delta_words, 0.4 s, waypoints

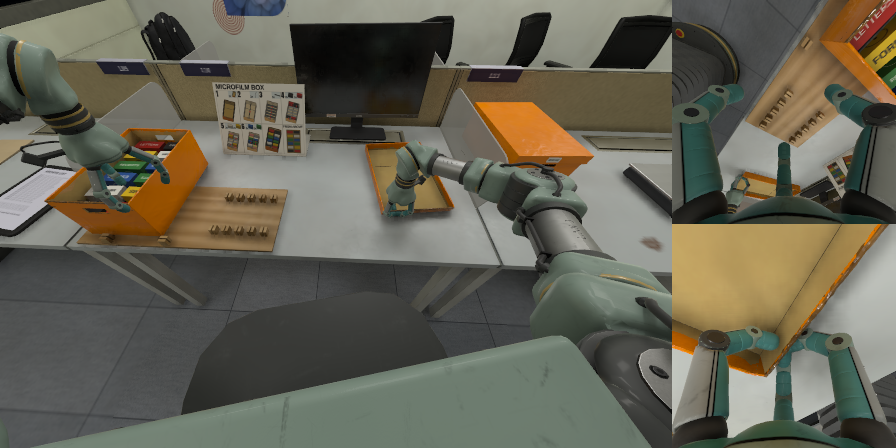R 208 608 514, 1 100 1, 7 1 -100, 1, tips 0 -14 131, 5 3 132, -5 2 133. L -461 359 382, 0 100 0, -90 0 44, 100, tips 0 58 147, 50 -29 146, -50 -29 146. Base. Head -10 52. Camera 621, 0 79 61, 100 0 0

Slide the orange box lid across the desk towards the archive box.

R left 150 near 100 cw 3 open 12t500518487i477486475m523487474 L right 0 tipaway 0 open 1t500500500i500500500m500500500
